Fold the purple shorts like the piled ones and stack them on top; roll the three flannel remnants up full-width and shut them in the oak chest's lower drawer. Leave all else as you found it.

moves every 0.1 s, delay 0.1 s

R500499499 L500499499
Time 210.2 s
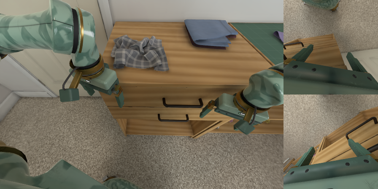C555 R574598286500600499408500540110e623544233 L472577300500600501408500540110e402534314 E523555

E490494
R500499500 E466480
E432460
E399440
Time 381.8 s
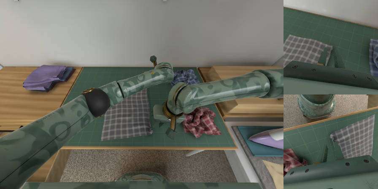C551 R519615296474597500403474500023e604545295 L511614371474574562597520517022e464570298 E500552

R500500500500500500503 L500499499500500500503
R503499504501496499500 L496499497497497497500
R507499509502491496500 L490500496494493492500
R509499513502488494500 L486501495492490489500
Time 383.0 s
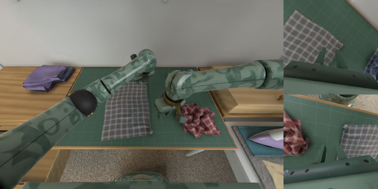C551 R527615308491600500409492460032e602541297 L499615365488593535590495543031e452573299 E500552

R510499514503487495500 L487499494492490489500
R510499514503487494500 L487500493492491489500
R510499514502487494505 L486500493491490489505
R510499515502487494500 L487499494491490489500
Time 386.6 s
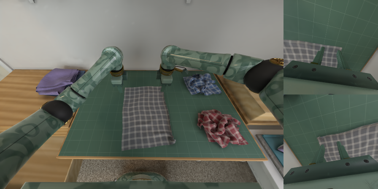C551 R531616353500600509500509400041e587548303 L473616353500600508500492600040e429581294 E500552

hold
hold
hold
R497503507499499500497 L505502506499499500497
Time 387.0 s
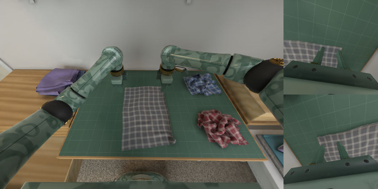C551 R531616353500600509500509400041e587548303 L472616353500600508500492600040e429581294 E500552

R495506514498499500500 L511505513498499500500
R495509518497499500500 L514507516497499500496
R495509519497498500495 L513507516498498500495
R494508518498498500500 L513506516498498500500
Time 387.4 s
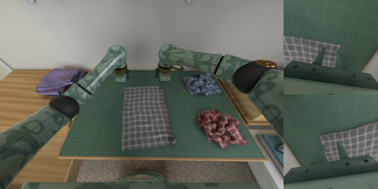C551 R530619359500600505502505400033e581550304 L477618358500600504499496600032e436578296 E500552

R493507518498499500500 L514506517498498500500
R494508518498499500500 L514506517498498500500
R495509517498498500500 L512507516498499500500
R497512510 L507511510
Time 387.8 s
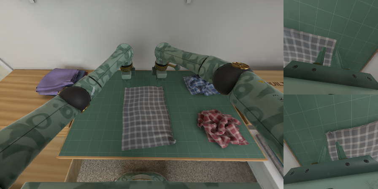C551 R527622367500600501504501400033e567553306 L483621365500600500496500600032e447571300 E500552

R499516503500500499497 L502516503501499500497
R500519500 L500519500
R500518501 L500518500
R499511500 L500511500
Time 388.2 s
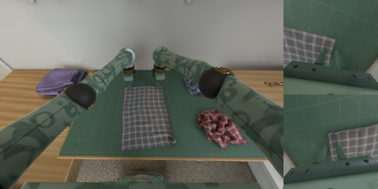C551 R527629368500600500505500400030e558556305 L484628367500600500495500600029e453568301 E500552

R500503500
hold
hold
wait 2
R500500499 L500500500
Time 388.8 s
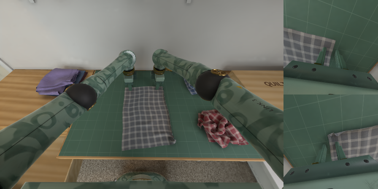C551 R526631369500600500505500400030e555558304 L484630367500600500495500600029e454568301 E500552

R500501499 L500501500
hold
hold
R500501500 L501500499
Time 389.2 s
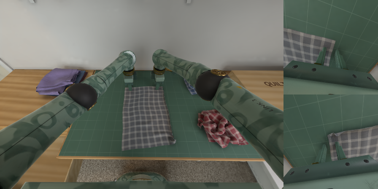C551 R526631369500600500505500400029e555558305 L484631367500600500495500600029e454568301 E500552

hold
hold
L500500500
L500501500
hold
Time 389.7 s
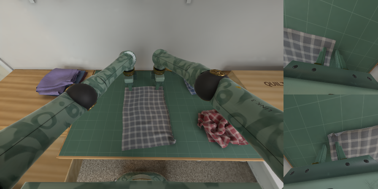C551 R526631369500600500505500400030e555558304 L484631367500600500495500600029e454568301 E500552

hold
R500501499500500500497 L500501499500500500497
R500501498 L500501498
R500501497500500500496 L500501497500500500495
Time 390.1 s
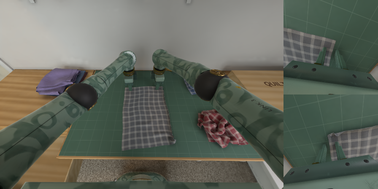C551 R526631369500600500505500400027e555558305 L484631367500600500495500600027e454568301 E500552

R500501497 L500501497
R500501497500500501496 L500501497500500500496
R501501497 L500501497
R501501497500500500496 L500501497500500500496
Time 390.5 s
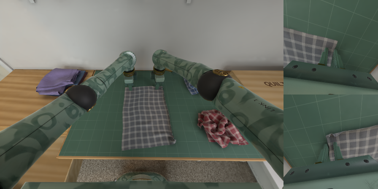C551 R526631368500600500505500400018e558558305 L484631366500600500495500600017e453569301 E500552

R500501497 L500501496
R500501497500500500496 L499501497500500500497
R500501496 L500501497
R501500496500501500497 L500500496500500500497
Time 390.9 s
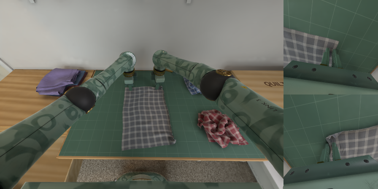C551 R526631367500600500505500400011e560558305 L484631365500600500495500600010e452571300 E500552

R501500496 L500500496
R500501497500500500497 L499500498500500500497
hold
R501504500
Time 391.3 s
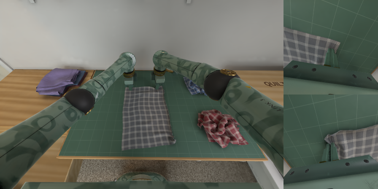C551 R527630366500600500505500400002e563558305 L484631364500600500495500600000e450572300 E500552

L500500500
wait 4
L500500501
L501501501
hold
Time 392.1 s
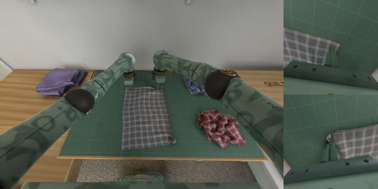C551 R527631366500600500505500400002e563558305 L484631364500600500495500600000e450572300 E500552

hold
hold
R501499499507500500500 L500497499507500500500
R501495497515500500500e542492499 L501493496514500501500
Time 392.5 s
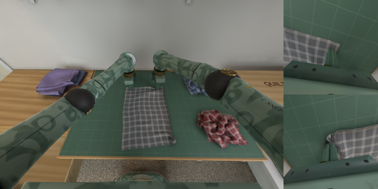C551 R527630366500600501505501400002e563558305 L484631364500600501495499600000e451572300 E500552

R501492494518500501500 L500490493518500501500
R500490493517500501500 L501489493517500501500
R500493495511500501500 L500494495510500500500
hold
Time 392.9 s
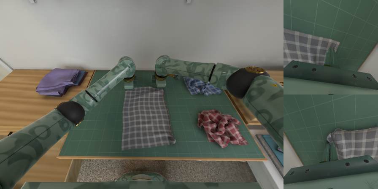C551 R527627363499597525505525403002e579555304 L484627362498597525495475597000e440583294 E500552

R500500500 L500500500
L500499500500500500500
hold
L500499500500500500514
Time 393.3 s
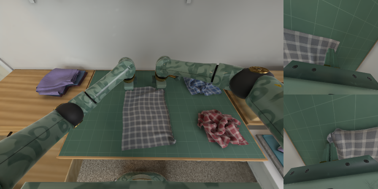C551 R527627363499597526505526404002e581555303 L484627361499597526495474597000e438584293 E500552

L500500502495500500500
L499500503490500500521
L499500504487500499500
L500499504486500499514
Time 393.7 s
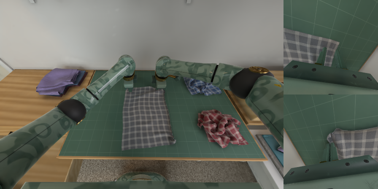C551 R527627363499597526505526404002e581555303 L484627362499599516495484599028e441581295 E500552

L500499504486500499500
L500499503488500500500
L500503502493500500500
L500507501
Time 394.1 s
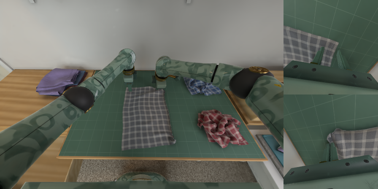C551 R527627363499597526505526404002e581555303 L484627364500600497495503600042e450571300 E500552

L499509501
L499508501
L499505501
L500502500
